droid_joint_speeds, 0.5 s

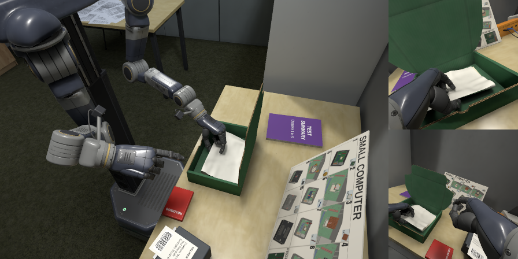R joints 33 5 18 124 57 -102 -23, 379 -272 241, 22 44 -87, 96 8 28, 0, tips 33 78 94, 28 109 121, 6 40 64, -10 38 59, -22 37 54. L joints 48 -13 -69 91 -12 -33 27, 450 -30 34, 20 -37 -90, -98 -1 -22, 14, tips 15 -26 124, 15 -67 125, 7 -43 74, -10 -40 66, -22 -40 58. Torso joints 661. Base. Camera 658 -587 786, -32 61 -73, 92 37 -9

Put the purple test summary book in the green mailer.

[0.00, 0.00, 0.00, 0.00, 0.00, 0.00, 0.00, 1.00, 0.000, 0.000, 0.000, 0.000, 0.000, 0.000, 0.000, 0.000, 0.000, 0.000, 0.000, 0.000, 0.000, 0.000, 0.000, 0.04, 0.06, -0.13, 0.36, 0.08, -0.55, 0.03, 0.86, 0.000, -0.003, -0.001, 0.000, 0.000, 0.000, 0.000, 0.000, 0.000, 0.000, 0.000, 0.000, 0.000, 0.002, 0.002, 0.000, 0.000, 0.000, 0.000]
